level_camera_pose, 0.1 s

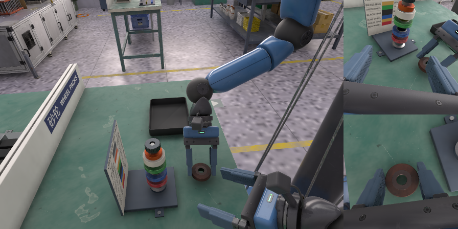R 62 494 373, -1 77 -64, -100 -1 1, 55. L 76 401 249, -77 35 54, 57 0 82, 93. Camera 531, -3 62 79, 100 4 0
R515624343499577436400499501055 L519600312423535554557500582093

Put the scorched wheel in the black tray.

R515614345499576435400499501045
